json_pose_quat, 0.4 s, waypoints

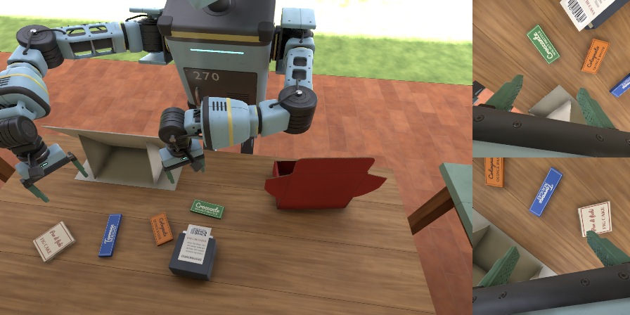R 546 -407 211, 10 14 -99, 81 -59 0, 110. L 458 -49 215, -1 0 -100, 54 -84 0, 88. Base. Camera 879 165 867, -61 -9 -79, -14 99 0
{"right": {"position": [0.546, -0.407, 0.211], "rotation": [0.038, -0.887, -0.453, -0.077], "gripper": 0.110}, "left": {"position": [0.458, -0.049, 0.215], "rotation": [0.001, 0.959, 0.282, -0.005], "gripper": 0.088}, "base": [0.000, 0.000, 0.000]}

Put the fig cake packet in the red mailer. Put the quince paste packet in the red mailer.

{"right": {"position": [0.546, -0.406, 0.211]}, "left": {"position": [0.458, -0.048, 0.215], "rotation": [0.001, 0.959, 0.282, -0.006]}, "base": [0.018, -0.053, 0.000]}
